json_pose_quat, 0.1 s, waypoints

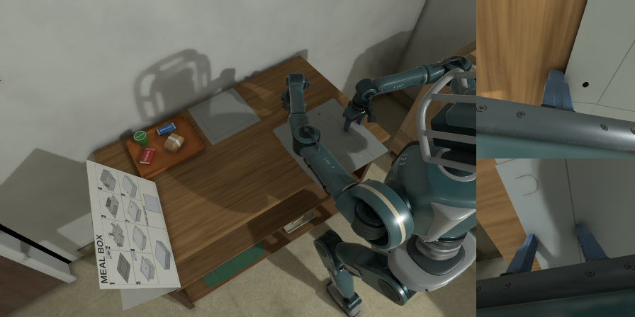R 439 -130 13, 1 0 -100, 1 100 0, 60. L 618 52 13, 1 0 -100, -100 0 -1, 0. Base. Camera -83 639 1075, 51 -22 -83, -50 -86 -8
{"right": {"position": [0.439, -0.130, 0.013], "rotation": [0.004, 0.005, 1.000, 0.001], "gripper": 0.060}, "left": {"position": [0.618, 0.052, 0.013], "rotation": [0.003, -0.706, 0.708, -0.001], "gripper": 0.000}, "base": [0.000, 0.000, 0.000]}

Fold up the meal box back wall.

{"right": {"position": [0.440, -0.131, 0.009], "rotation": [0.004, -0.002, 1.000, 0.001]}, "left": {"position": [0.613, 0.052, 0.028], "rotation": [0.003, -0.705, 0.709, -0.002]}}
